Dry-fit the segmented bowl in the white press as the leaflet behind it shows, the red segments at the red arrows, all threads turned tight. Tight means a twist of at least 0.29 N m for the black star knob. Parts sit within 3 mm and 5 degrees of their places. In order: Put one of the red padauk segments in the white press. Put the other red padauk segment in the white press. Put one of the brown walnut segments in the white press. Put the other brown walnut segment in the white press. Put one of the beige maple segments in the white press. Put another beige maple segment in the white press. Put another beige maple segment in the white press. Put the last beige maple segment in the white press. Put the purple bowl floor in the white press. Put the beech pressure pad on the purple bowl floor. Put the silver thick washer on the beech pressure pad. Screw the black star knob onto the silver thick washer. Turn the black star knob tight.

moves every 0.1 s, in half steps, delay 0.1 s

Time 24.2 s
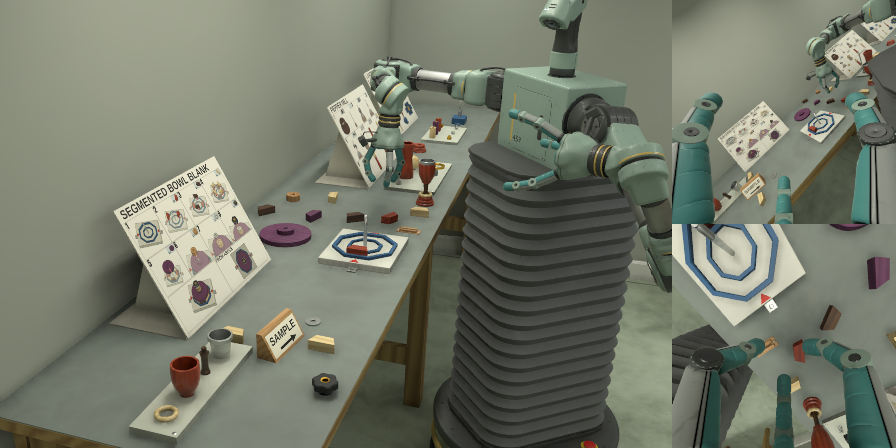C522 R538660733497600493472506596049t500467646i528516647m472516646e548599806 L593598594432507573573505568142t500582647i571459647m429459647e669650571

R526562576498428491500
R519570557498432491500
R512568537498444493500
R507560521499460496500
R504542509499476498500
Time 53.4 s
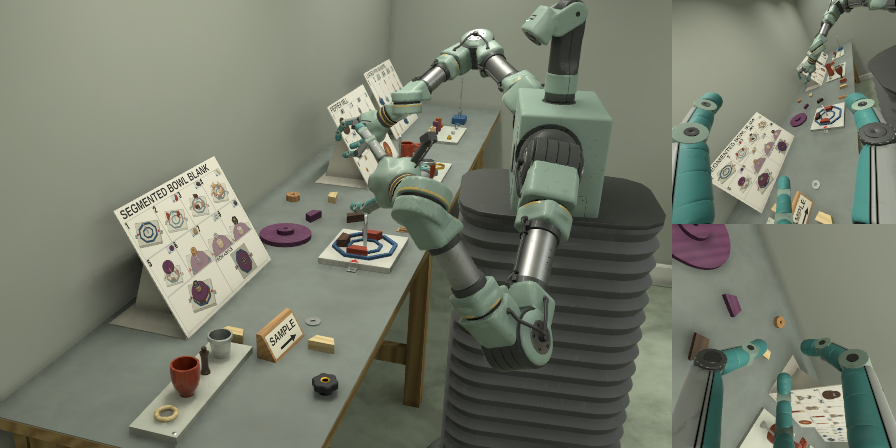C522 R513640752436563545503444583045t500469647i526515647m474515647e607573758 L516598559485507599599505515142t500582647i571459647m429459647e564650499

B507514468
B504509479
B502504490
hold
hold
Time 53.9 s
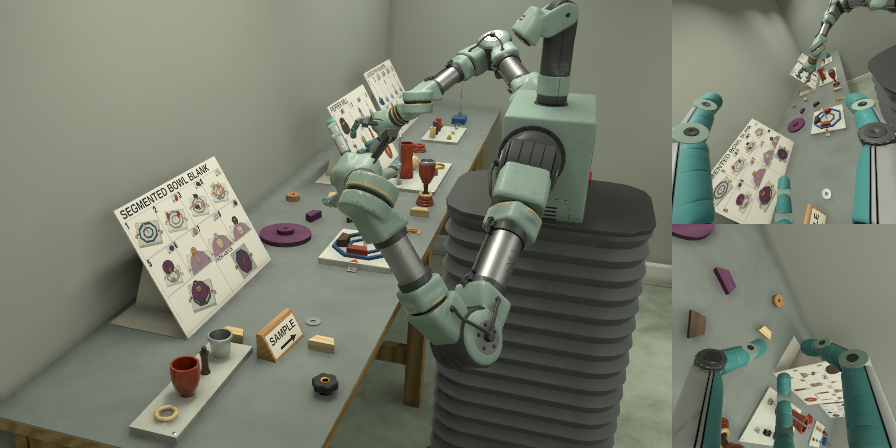C522 R521640756440562550510444582045t500469647i526515647m474515647e614573755 L507598564493507600600505506142t500582647i571459647m429459647e552650499

hold
hold
hold
hold
hold
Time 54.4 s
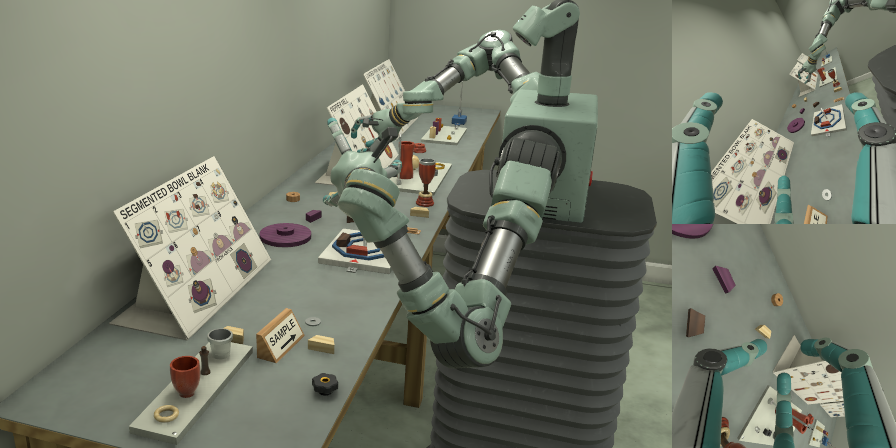C522 R521641756440563550510444582045t500469647i526515647m474515647e613573755 L507598564493507600600505507142t500582647i571459647m429459647e553650499

hold
R491506510494512498500t500498500i502501500m498501500e474504497
R477516516488524497500e452510494
R465532519479536492500e427524492
R463546514472542490500e423538492
R468558501466546488500e422544490
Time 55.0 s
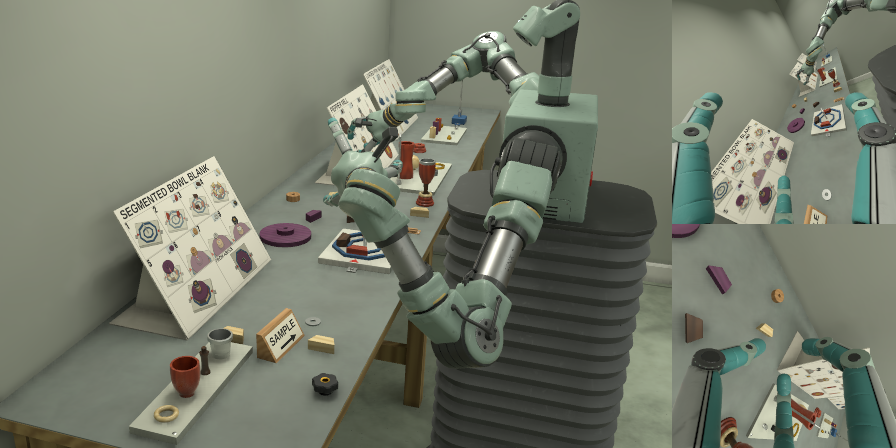C522 R517644759449568553520450584049t500468647i528516647m472516647e604576755 L507598564493507600600505507142t500582647i571459647m429459647e553650499

R476566491462546487500e425540487
R487570480458544486500
R494570471456542485500
R502572463454538485500
R506572458455536483500
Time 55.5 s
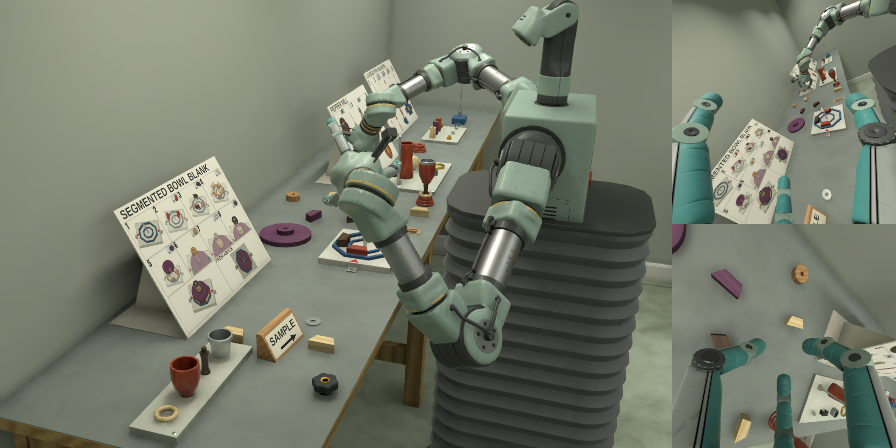C522 R513659756474586543544471585049t500467647i528516647m472516647e591584752 L507598564493507600600505507142t500582647i571459647m429459647e553650499

R511570453453536482500
R514566452453534482500
R517558455459530484500
R515546461467522486500
R512526474477514491500
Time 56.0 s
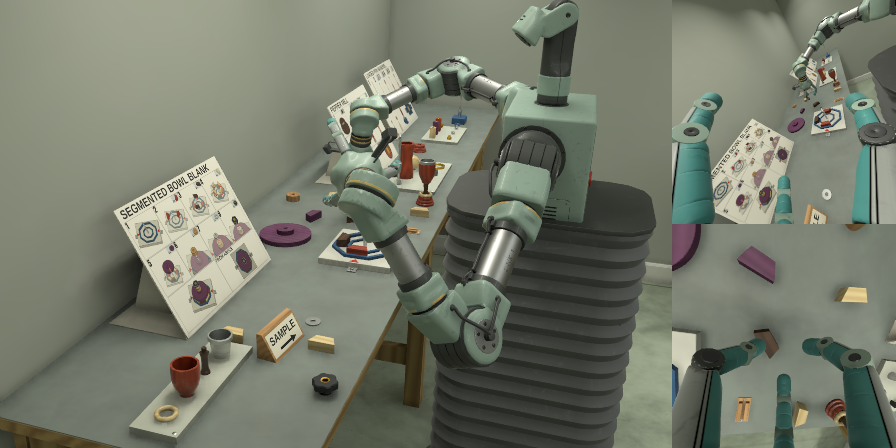C522 R516675745494599515563492577049t500467647i528516647m472516647e585592750 L507598564493507600600505507142t500582647i571459647m429459647e553650499

hold
hold
R502498501
hold
hold
R502512501
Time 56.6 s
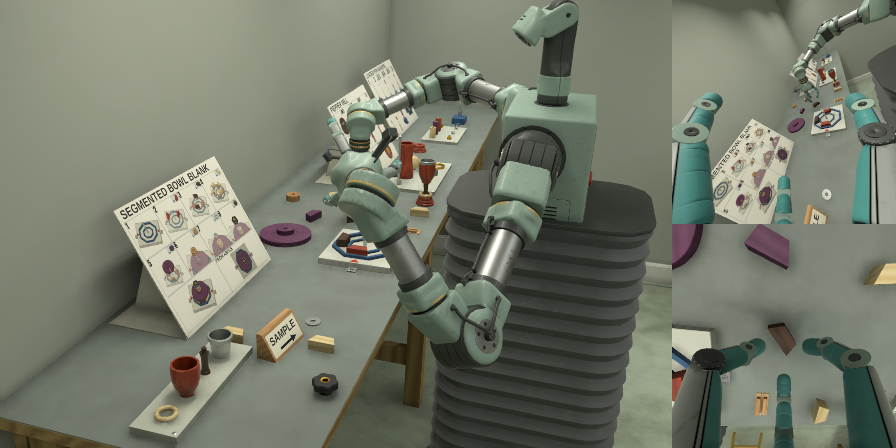C522 R517677743496599510565495576049t500467647i528516647m472516647e584594750 L507598564493507600600505507142t500582647i571459647m429459647e553650499

R502526501
R502540501
R502544501
R502546501
R502544499502498501500t500505500i496498500m504498500
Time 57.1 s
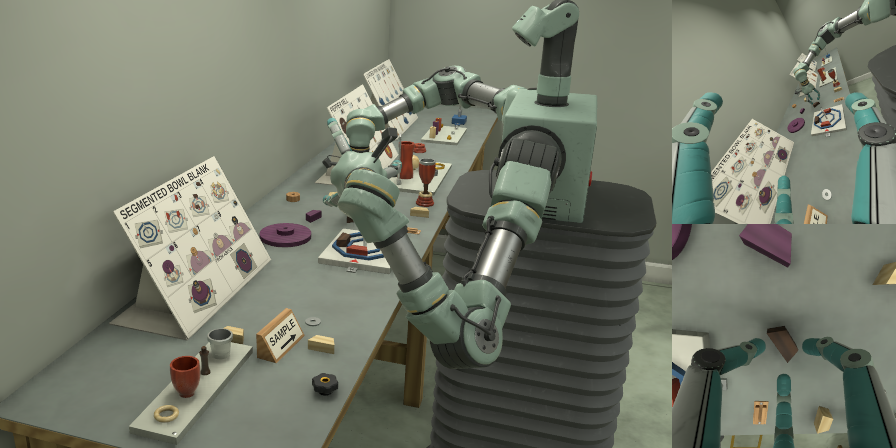C522 R517684743497599510565495576049t500467647i528516647m472516647e583598750 L507598564493507600600505507142t500582647i571459647m429459647e553650499

R502538499t500506500m505497500
R502530499t500506500i496497500
R502518501t500506500i496497500m505497500
Rt500506500i496497500m505497500
Rt500506500i495498500m505497500
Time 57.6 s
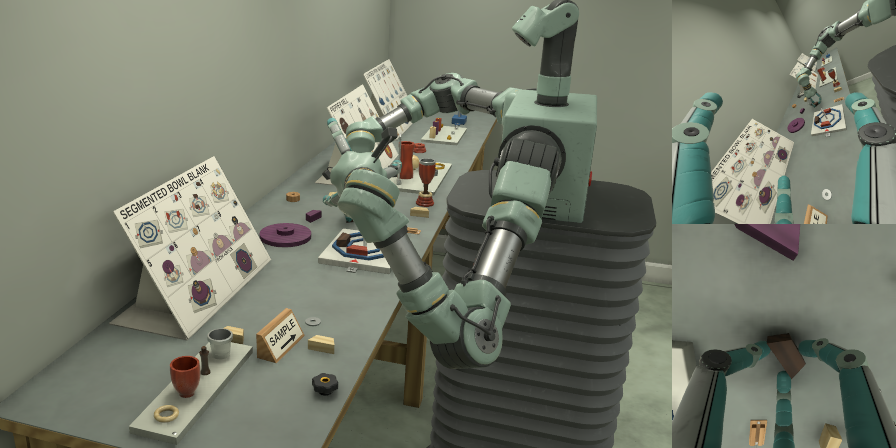C522 R517691743496599511565494576036t500476647i523513647m477513647e582602749 L507598564493507600600505507142t500582647i571459647m429459647e553650499

Rt500500499i500500499m505497500
Rt500499499i500500499m506498499
Rm506498499
Rm506498500
Rt500501500i498499499m502500499
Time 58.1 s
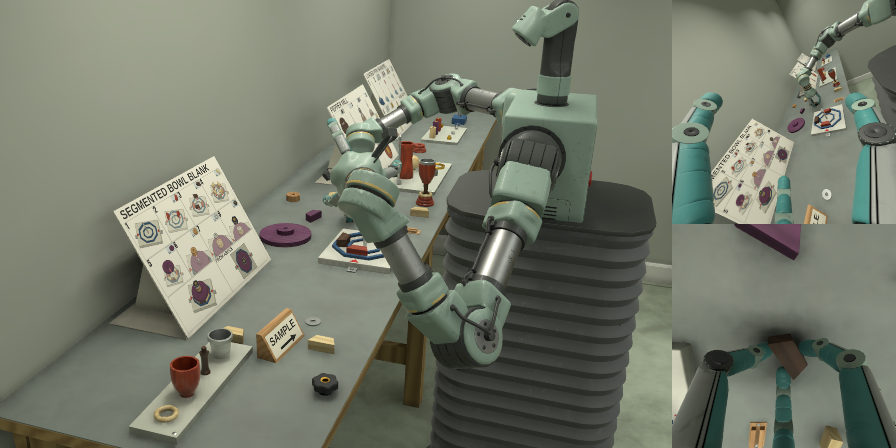C522 R517691743496599511565494576032t500477646i525514647m483509647e582602749 L507598564493507600600505507142t500582647i571459647m429459647e553650499

Rt500504499i493497498m505498497
Rt500507497i489494496m509496495
Rt500508496i487493495m511495494
Rt500506497
R502486501t500505498m509498496
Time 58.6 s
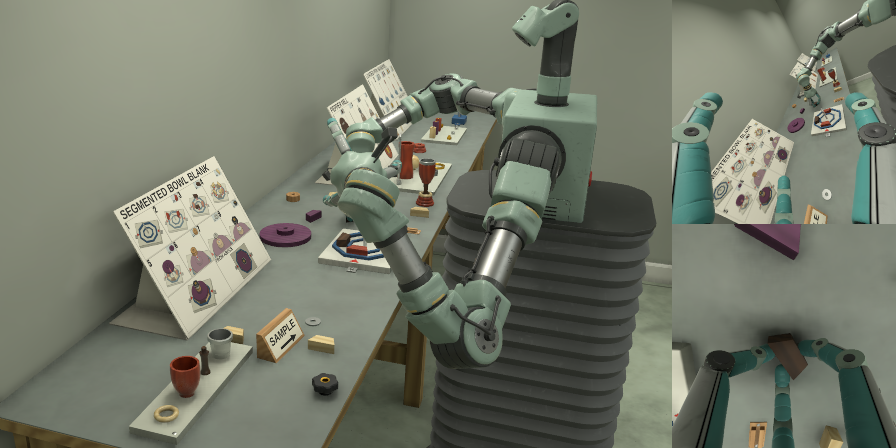C522 R517691743496599511565494576024t500481644i524513647m487504644e582602749 L507598564493507600600505507142t500582647i571459647m429459647e553650499

R502468499t500504499
R505444491m507500498
R510424478500496500500
R519418456500488500500
R529424429500478500500i487493495m508501497
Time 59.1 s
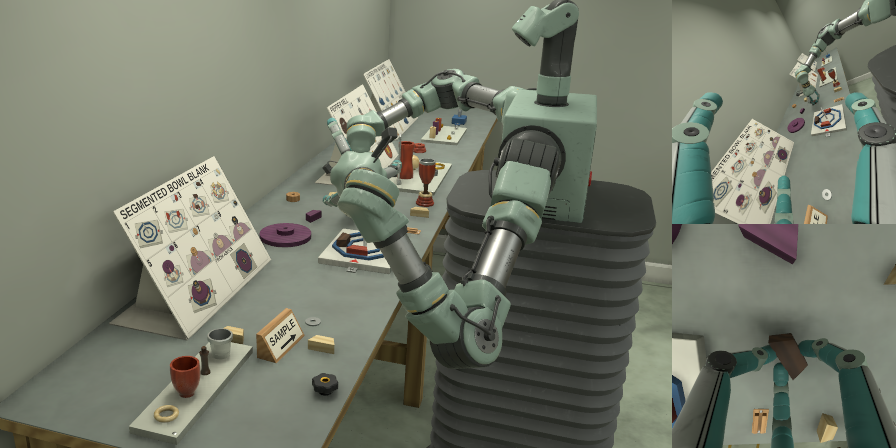C522 R517682741496599511564494577022t500483644i524513647m488503644e584595750 L507598564493507600600505507142t500582647i571459647m429459647e553650499

R537442407502468501500
R542460391503458503500i488493495
R544474384503452503500
R544484382503450503500
R544492382501450502500
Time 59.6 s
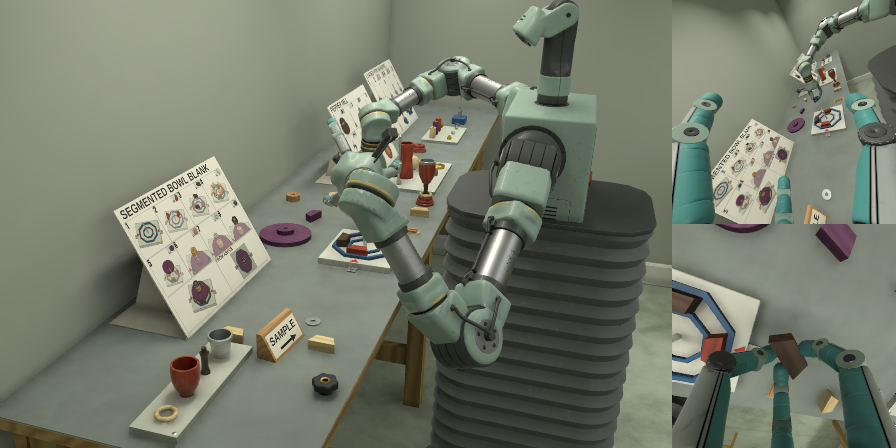C522 R525672720491599511541493591022t500483644i524513647m488503644e585589750 L507598564493507600600505507142t500582647i571459647m429459647e553650499

R546498382501450502500
R546502382501448502500m508502497
R546506382501448502500
R545514388501452504500e439502460
R541522395499456504500
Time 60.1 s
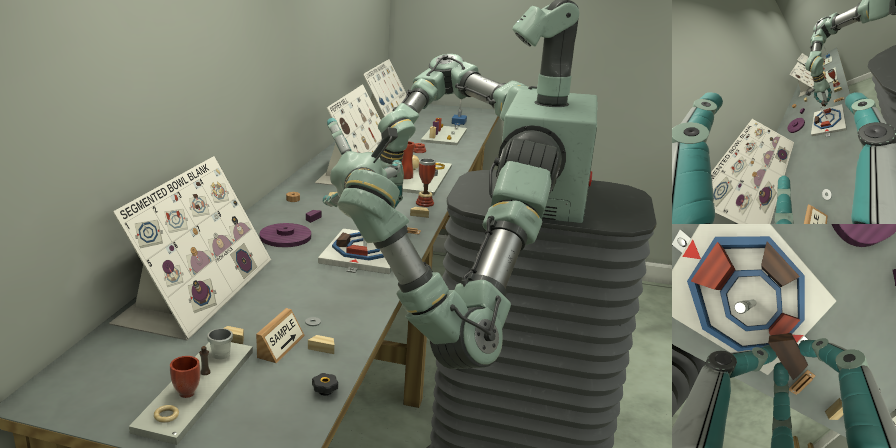C522 R534672695486599509505492600022t500483644i524513647m488503644e575588744 L507598564493507600600505507142t500582647i571459647m429459647e553650499

R533528416499464504500
R525534441499474502500
R516532465500484500500
hold
hold
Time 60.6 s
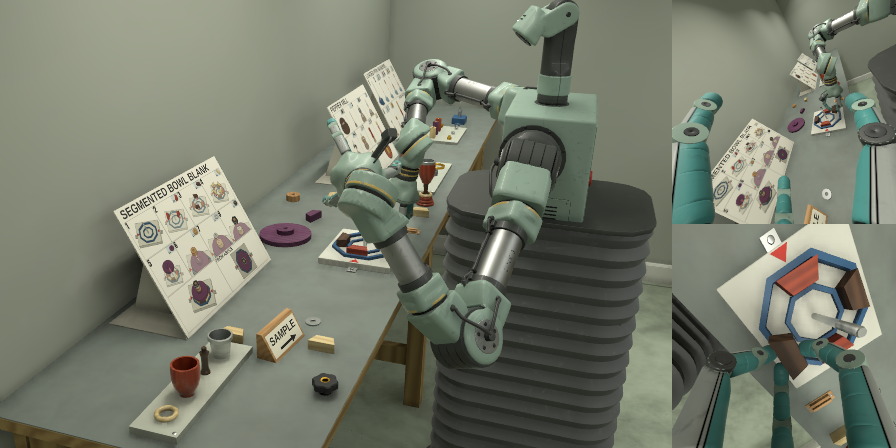C522 R539679680483598506484492598022t500483644i524513647m488503644e566592738 L507598564493507600600505507142t500582647i571459647m429459647e553650499

hold
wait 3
R503498503m509502497
hold
R503498503
hold
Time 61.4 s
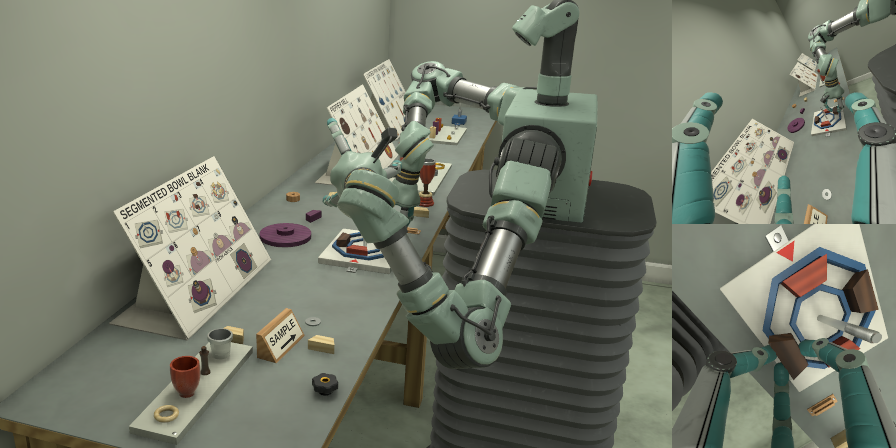C522 R539679680483598505483492598022t500483644i524513647m488503644e567592738 L507598564493507600600505507142t500582647i571459647m429459647e553650499

hold
R498506501499496502500
R495516503497492503500m509502497
R495522503
R495522503
R498518501
R499516502
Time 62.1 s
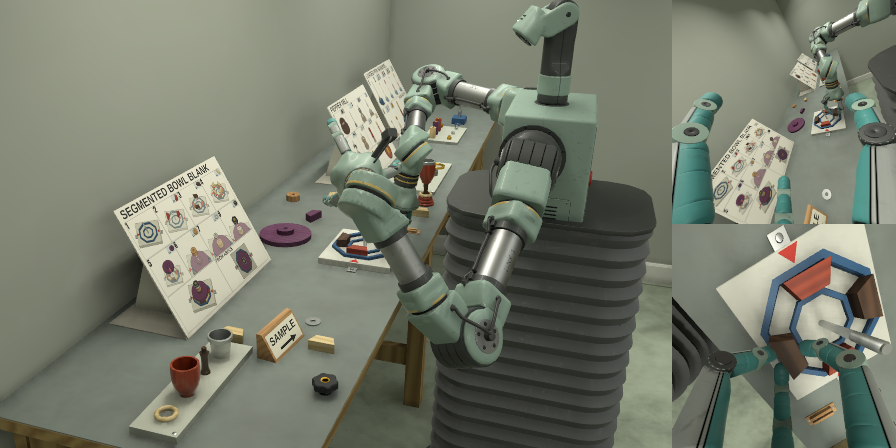C522 R538683680481598503480493598022t500483644i524513647m488504644e567595739 L507598564493507600600505507142t500582647i571459647m429459647e553650499

R504512501i487494495
R504510499
R504510499
R504508501t500502499i490495497m506500498
Rt500501500i497498499m502501499
